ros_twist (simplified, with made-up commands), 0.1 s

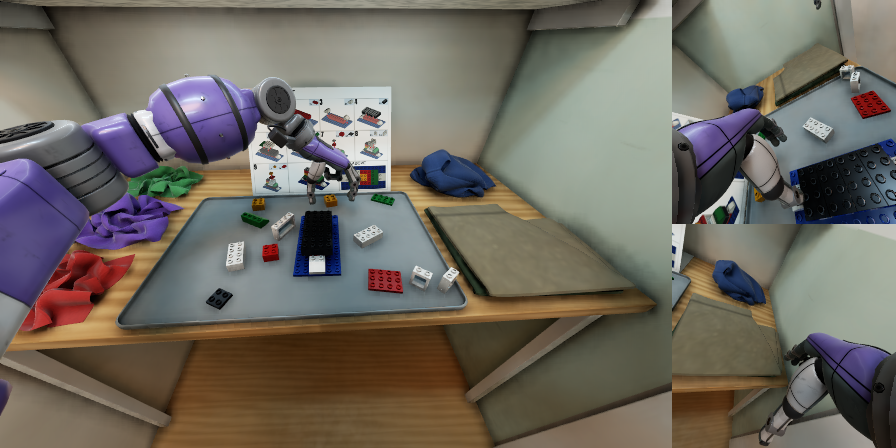R 513 -335 165, 0 0 -100, 99 -14 0, 96, tips 15 -12 123, 21 106 124, 4 106 125, -13 107 122. L 614 194 88, -3 -1 -100, -57 82 1, 75, tips 15 -2 124, 23 -92 125, 6 -92 125, -10 -40 63. Base. Head 21 39. Camera 204 30 369, 72 27 -63, 35 -94 0

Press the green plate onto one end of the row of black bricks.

right_twist: {linear: {x: 0.000, y: 0.000, z: 0.000}, angular: {x: 0.00, y: 0.00, z: 0.00}}
right_gripper: {position: 0.096}
right_thumb: {thumb_x: 0.000, thumb_y: 0.000, thumb_z: 0.000}
right_index: {index_x: 0.000, index_y: 0.000, index_z: 0.000}
right_middle: {middle_x: 0.000, middle_y: 0.000, middle_z: 0.000}
right_ring: {ring_x: 0.000, ring_y: 0.000, ring_z: 0.000}
left_twist: {linear: {x: 0.029, y: -0.026, z: -0.044}, angular: {x: -0.03, y: -0.03, z: 0.23}}
left_gripper: {position: 0.072}
left_thumb: {thumb_x: 0.000, thumb_y: 0.000, thumb_z: 0.000}
left_index: {index_x: 0.000, index_y: 0.000, index_z: 0.000}
left_middle: {middle_x: 0.000, middle_y: 0.000, middle_z: 0.000}
left_ring: {ring_x: 0.000, ring_y: 0.000, ring_z: 0.000}
cmd_vel: {linear: {x: 0.000, y: 0.000}, angular: {z: 0.00}}
head: {pan: 0.00, tilt: 0.00}
